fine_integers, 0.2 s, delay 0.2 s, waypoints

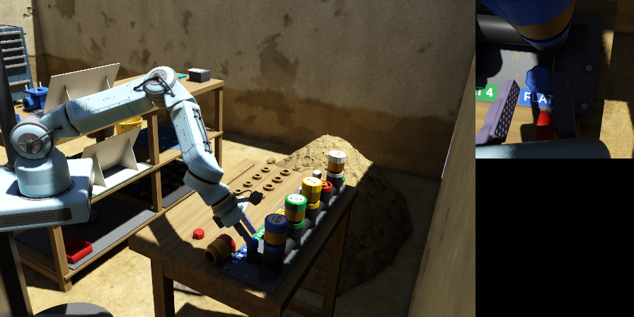R 596 -421 89, 51 -37 -77, -49 -86 9, 39. Base. Camera 341 -1201 674, 25 88 -41, 97 -26 3
59560,-42098,8866,26617,-6642,9106,3937,0,0,0

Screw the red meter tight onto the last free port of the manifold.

59065,-41349,9294,27885,-3209,6734,7138,-10,2,8
